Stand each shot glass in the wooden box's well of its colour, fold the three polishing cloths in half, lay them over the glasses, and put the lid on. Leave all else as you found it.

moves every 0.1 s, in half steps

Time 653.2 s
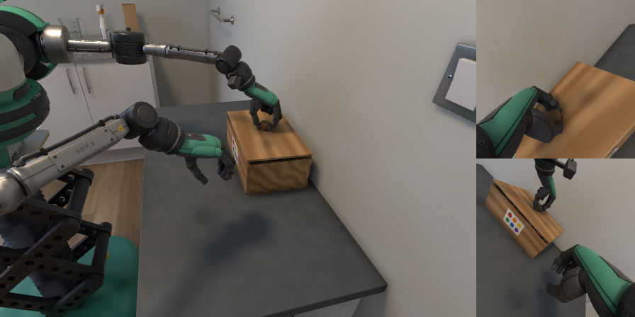C534 R484599377520598504587480545028t515526625i521568625m504568625r488569622l472570610e407555291 L520600438503600502400503505015t515468624i523439625m506437625r490457556l478458551e417551474

Le502490498
hold
L500498500
L500502500
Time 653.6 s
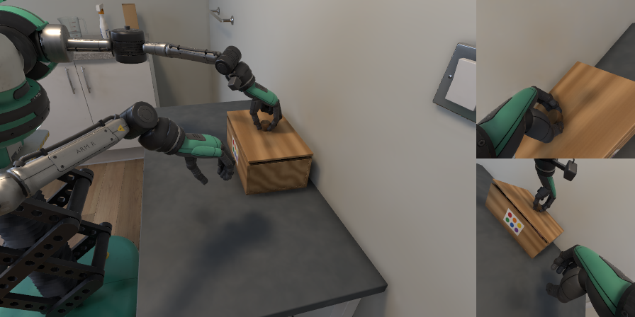C534 R484598377520598504587480545028t515526625i521568625m504568625r488569622l472570610e407555291 L520600438503600503400503503015t515468624i523439625m506437625r490457556l478458551e417550474

L500502500
L498502500
hold
hold
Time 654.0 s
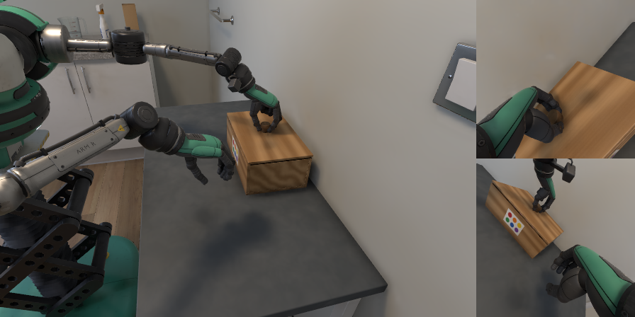C534 R484599377520598504587480545028t515526625i521568625m504568625r488569622l472570610e407555291 L520601438503600503400503503015t515468624i523439625m506437625r490457556l478458551e417551474

hold
L498498500
hold
L498502500500502500500
L498502500
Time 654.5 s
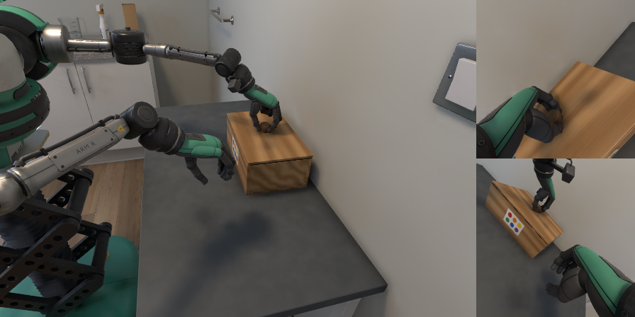C534 R484599377520598504587480545028t515526625i521568625m504568625r488569622l472570610e407555291 L520601438503600503400503504015t515468624i523439625m506437625r490457556l478458551e417551474

L498504500
L498504500
L498504500
hold
